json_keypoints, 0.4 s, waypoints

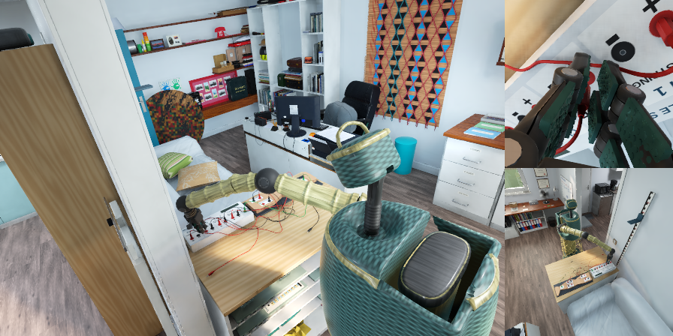R 955 141 924, 10 -28 -95, 93 37 -1, 11. Base. Camera -257 654 1954, 69 -54 -48, -66 -74 -13
{"arm": {"points": [942.7, 174.8, 1038.8, 940.3, 135.5, 924.4, 969.1, 147.0, 924.1]}, "base": [0.0, 0.0, 0.000]}

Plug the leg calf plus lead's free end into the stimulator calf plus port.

{"arm": {"points": [943.2, 173.5, 1030.0, 945.9, 136.2, 915.6, 964.5, 143.6, 915.3]}}
